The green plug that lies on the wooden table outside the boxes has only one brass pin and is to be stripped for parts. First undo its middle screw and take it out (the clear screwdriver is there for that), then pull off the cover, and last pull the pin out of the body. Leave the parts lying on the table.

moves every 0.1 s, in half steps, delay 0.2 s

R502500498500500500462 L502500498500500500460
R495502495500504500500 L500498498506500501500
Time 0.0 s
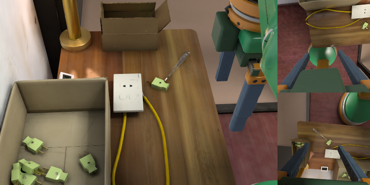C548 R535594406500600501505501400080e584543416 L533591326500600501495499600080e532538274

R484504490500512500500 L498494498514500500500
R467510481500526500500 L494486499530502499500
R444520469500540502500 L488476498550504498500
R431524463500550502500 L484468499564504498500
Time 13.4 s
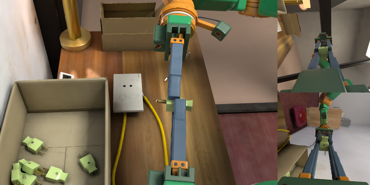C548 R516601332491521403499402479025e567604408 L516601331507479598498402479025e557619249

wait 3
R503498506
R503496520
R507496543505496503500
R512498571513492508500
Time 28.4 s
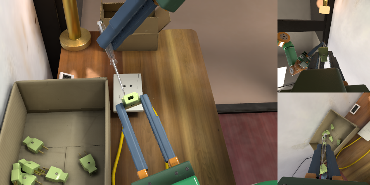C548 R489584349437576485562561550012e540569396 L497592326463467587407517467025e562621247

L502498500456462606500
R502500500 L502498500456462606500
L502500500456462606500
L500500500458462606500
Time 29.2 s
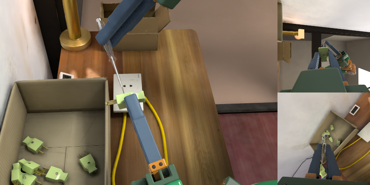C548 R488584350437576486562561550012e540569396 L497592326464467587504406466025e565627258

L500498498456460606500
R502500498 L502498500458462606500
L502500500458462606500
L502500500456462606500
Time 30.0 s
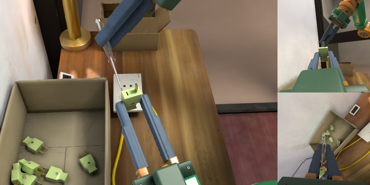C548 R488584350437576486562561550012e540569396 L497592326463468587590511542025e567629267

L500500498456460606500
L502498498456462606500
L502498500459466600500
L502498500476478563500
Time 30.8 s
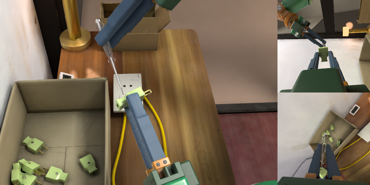C548 R488584350437576486562561550012e540569396 L497592326463468587489595530025e567629271

hold
R502498498497498496500
R502496498493494495500
R502496498493492495500
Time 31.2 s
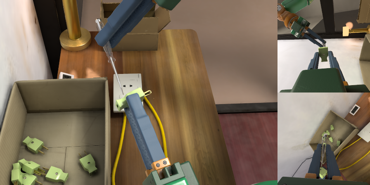C548 R488584350437576485562561550012e540569396 L497592326463468587489595530025e567629271

R502498500493494497500
hold
hold
hold
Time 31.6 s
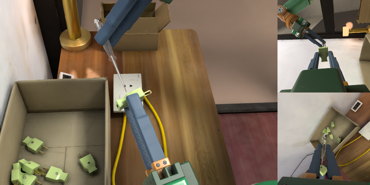C548 R488584350441578479562561549012e541570397 L497592326463468587489595530025e567629271

R503500495
R505502491
R507502491
R505502493500498498500
hold
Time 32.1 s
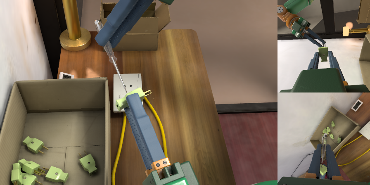C548 R488584349441578479562561549012e541570397 L497592326463468587489595530025e567629271

R502500498500500500500
hold
hold
R502500498
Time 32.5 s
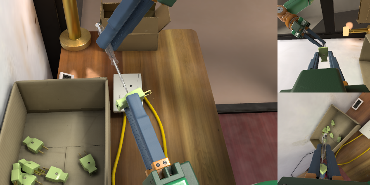C548 R489584348441578478562561550012e540570397 L497592326463468587489595530025e567629271

R502502498
hold
R502500498
hold
hold
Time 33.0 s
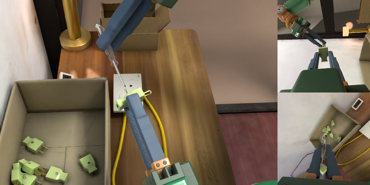C548 R489585348441578478562561550012e540570397 L497592326463468587489595530025e567629271

R504502497
hold
R501502496
hold
hold
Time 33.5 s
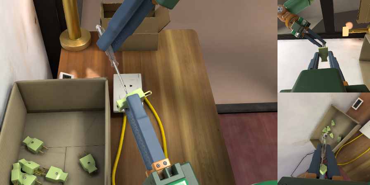C548 R489585348441578478562561549012e540570397 L497592326463468587489595530025e567629271

hold
R504498499
L500498502503502493500
L500498502518514459500
R504500497 L500500500534528420500
L502500500541536400500
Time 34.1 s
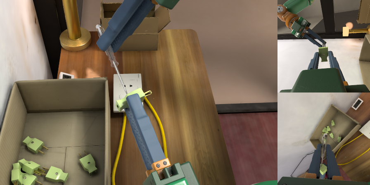C548 R489585348441578479562561549012e540570397 L497592326463468587491595531025e567629271

L502500502542538396500
R504500497 L502500502542538394500
L502500502539536403500
L500500502524524437500
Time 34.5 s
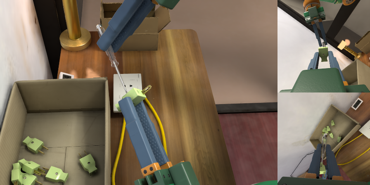C548 R489585348441578479562561550012e540570397 L497592326463467587564559550025e567629269

hold
L500498500501502496500
hold
hold
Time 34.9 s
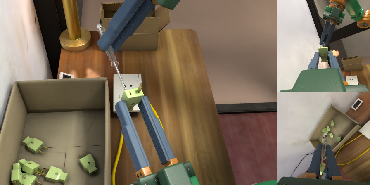C548 R489585348441578479562561550012e540570397 L497592326463468587586523545025e567629267

L502500502518514459500
R504498497 L502500502535530415500e497498482
L502500502540538398500
L500498502542538396500
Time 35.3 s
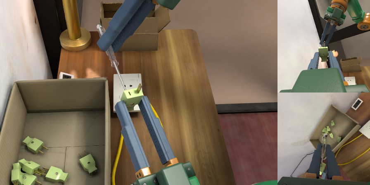C548 R489585348441578479562561550012e540570397 L497592326463467587590511542025e567629267

L500498502542538396500
L502500502542538396500
L502500502544540396500
R504498497 L502500502539536403500
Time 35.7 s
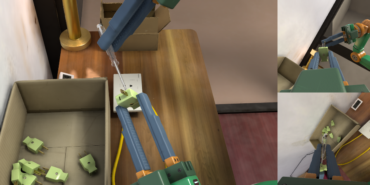C548 R489585348441578479562561550012e540570397 L497592326463468587576436509025e566629263

L500500502524522437500
L500498500510508476500
hold
hold
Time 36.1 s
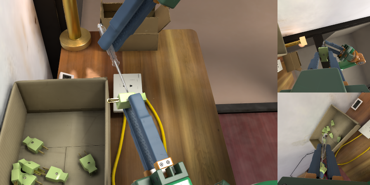C548 R489584348441578479562561550012e541570397 L497592326463467587520406473025e566628259

L502500502515514465500
R501500496 L502500502529526428500
L502500500535532413500
L502498502535532413500
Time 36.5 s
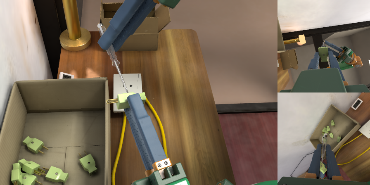C548 R489584348441578479562561550012e541570397 L497592326464467587509406468025e566628259

L500498502535532413500e490486475
L502498502537532413500
R501500496 L502500502536532411500
L502500502536532411500
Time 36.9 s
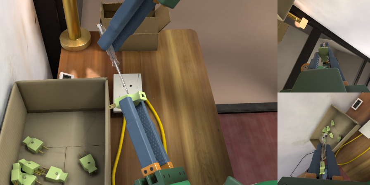C548 R489584348441578479562561550012e540570397 L497592326463467587438439451025e564625253

L500498502535532413500
R502498498 L500498502533530418500
R500498502 L500500500522518448500
R499496506 L502500500504504487500
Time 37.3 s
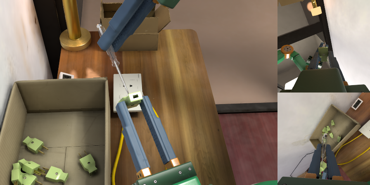C548 R489584348441578479562560550012e540570396 L497592326463467587409495460025e563623250

R497496509 L502498500482486541500
L502498500467470584500
R500498502 L502500500460462602500e508516525
L502500500458462606500
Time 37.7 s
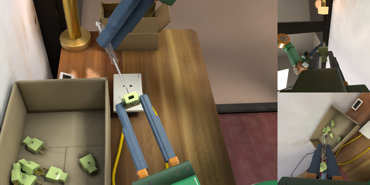C548 R489584349441578478562561550012e541570397 L497592326463468587407506463025e563622249

R502500502 L502498500456464606500
L500498500456462604500
L500500500458462604500
L502500500458462606500
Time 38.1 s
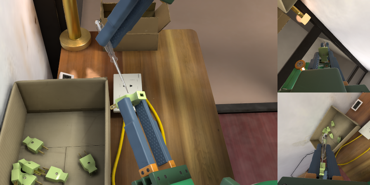C548 R489584349441578478562561550012e541570397 L497592326464467587446431452025e565626255

L502500500456462606500
R502500500 L502500498456462604500
L502498498456462606500
L502498500456462606500
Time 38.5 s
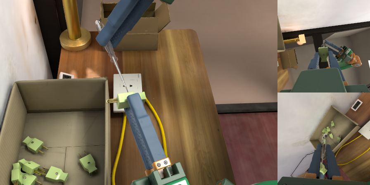C548 R489584350441578478562561550012e541570397 L497592326464467587525406475025e566628261

R502500498 L500500500458462606500
L500500500458462606500
L502500500456462606500
L502500500456460606500
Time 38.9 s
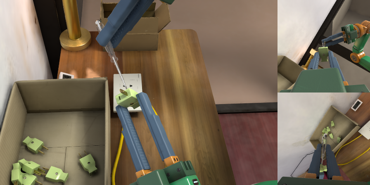C548 R489584349441578478562561550012e541570397 L497592326464467587589460522025e566629266

L502498498458462606500
R500500500 L502498498456462606500
R500498498 L500500498456462606500
L502500500456462606500
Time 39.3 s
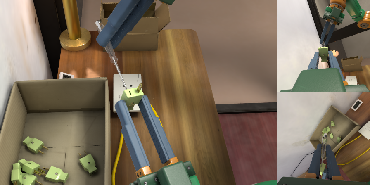C548 R489584349441578478562561550012e541570397 L497592326463468587583532546025e567629268

L502498500458462606500
L502498500461464599500
L502500500476478563500
hold
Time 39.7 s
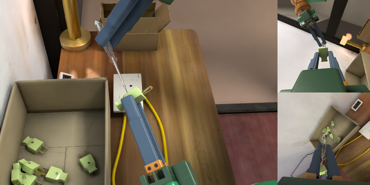C548 R488584349441578478562561550012e541570397 L497592326463468587518590541025e567629270

hold
L500498498500500500500
hold
hold
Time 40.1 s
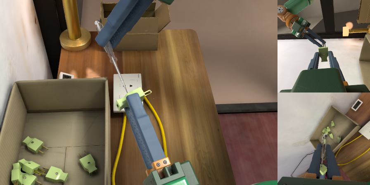C548 R488584349441578478562561550012e541570397 L497592326463468587489595531025e567630271

R503502493
R506504489 L502500500503502493500
L502500500518516459500
R503502495 L504500499533530418500
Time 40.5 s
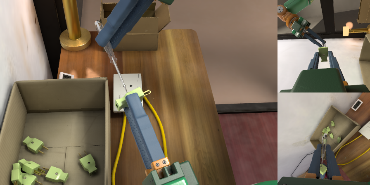C548 R488584349441578478562561550012e541570397 L497592326463468587489595530025e567629271

R503500495 L502498500540536398500
L502498500542536396500
L502498500544538394500
R504500497 L502500502544538394500
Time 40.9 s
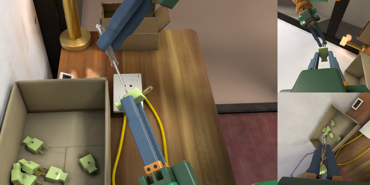C548 R489585348441578479562561549012e540570397 L497592326463468587541579546025e567629270

L500500502544538396500
R504500497 L500500502541536402500e493496481
L502498502524524437500
hold
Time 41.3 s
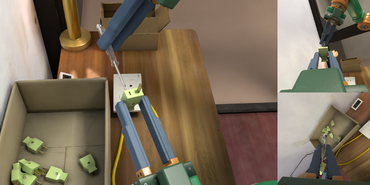C548 R489585348441578479562561550012e540570397 L497592326463467587590508542025e567629268

hold
hold
L500498502517516457500
L500498502537532413500
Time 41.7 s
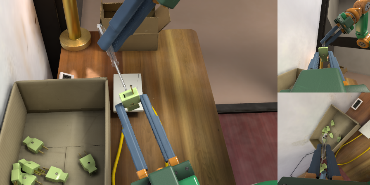C548 R489585348441578479562560550012e540570397 L497592326463468587593479531025e567629265

L502500502544538396500
L502500502544538396500
L502498502542538396500
L502498502544540394500
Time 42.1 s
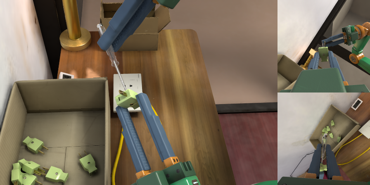C548 R489585348441578479562560550012e540570397 L497592326463467587566425500025e567628262

L502498502544540394500
R501498496 L502500502544540394500
L502500502542538396500
L500500502541536400500
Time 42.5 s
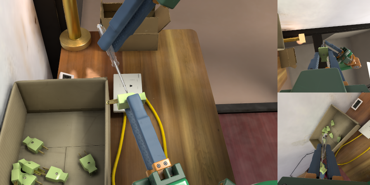C548 R489585348441578479562560550012e540570397 L497592326463467587491408462025e566627258

R504498497 L500498502526522437500
hold
L502498502502502498500
hold
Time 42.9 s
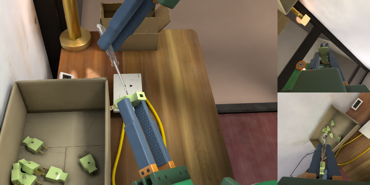C548 R489584348441578479562561550012e540570397 L497592326463467587438439451025e565626255

hold
L500498502517516457500e493490483
R499500496 L502500502535532413500
L502500500542538396500
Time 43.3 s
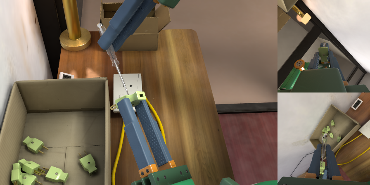C548 R489584348441578479562561550012e540570397 L497592326463467587433444451025e564625253

L502498500539534403500
R500498502 L500498502525522439500
R499496508 L500498502508506485500
R497496509 L502498500484486541500
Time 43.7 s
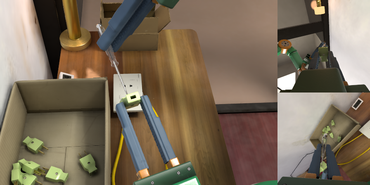C548 R489584348441578479562561550012e540570396 L497592326463468587407509464025e563623249

R499496506 L502500500467470582500
R501498504 L502500500460464602500
L502498500458462604500
L502498500456462606500
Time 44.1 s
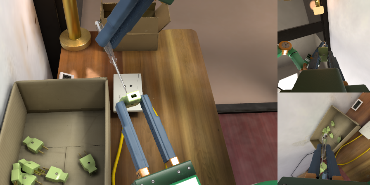C548 R488584349441578478562561550012e541570397 L497592326463467587411486457025e564624251

L502500500456462606500
L500500498458462606500e503508520
L500500498458462606500
L502500500456462604500
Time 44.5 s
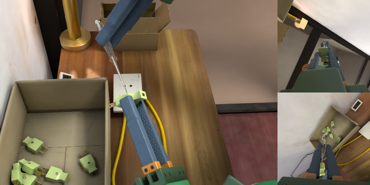C548 R488584350441578478562561550012e541570397 L497592326464467587464419454025e565627257

R502500500 L502498500456460606500
L502498500456462606500
L502500500456462606500
L500500500456462606500
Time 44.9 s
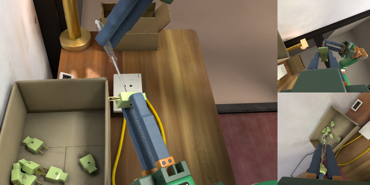C548 R488584350441578478562561550012e541570397 L497592326463467587544411485025e566628261

L500500498456462606500
L502498498458462606500
R502500498 L502498498458462606500
R500500498 L502500500458462606500
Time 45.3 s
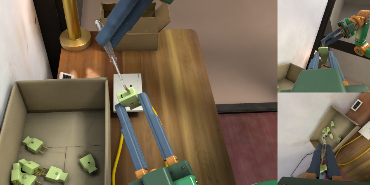C548 R488584350441578478562561550012e541570397 L497592326464468588591470527025e566629266

L502500500456460606500
L500498500458460604500
L502498500456462606500
L502500500456462606500
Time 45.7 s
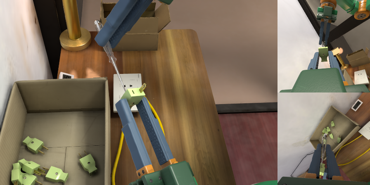C548 R488584350441578478562561550012e541570397 L497592326463468587571551549025e567629269

L502500498461464599500
L502500498476478563500
L502500500490492524500
hold
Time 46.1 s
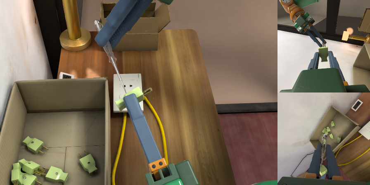C548 R488584350441578478562561550012e541570397 L497592326463467587500594535025e567630271

hold
R505500493500498500500 L502498498
R506502487 L502498498503502493500
R506504489500498498500 L502500498516514461500
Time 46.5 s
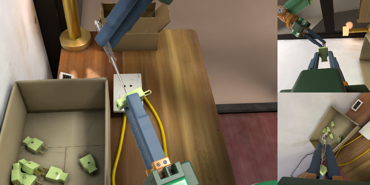C548 R488584350441578478562561550012e541570397 L497592326463468587489595530025e567630271

L502500500532528424500
R504500497 L500500500538534407500
L500498502539536403500
L502500500539534403500
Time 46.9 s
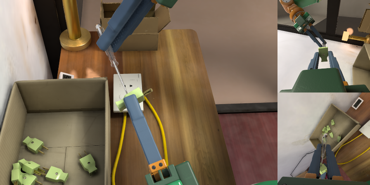C548 R489585348442578478562560550012e540570397 L497592326463467587528585544025e567630270

L502500500539534404500
L502498502539536404500
L500498502539536403500
L500500502539536403500
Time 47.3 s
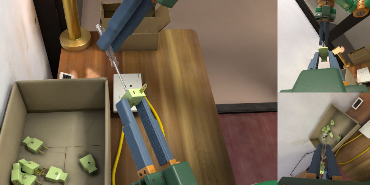C548 R489585348442578478562560550012e540570396 L497592326463467587584529546025e567629268

L502500500539536403500
L502500500539534403500
R504498497 L502498502539534404500
L500498502539536404500
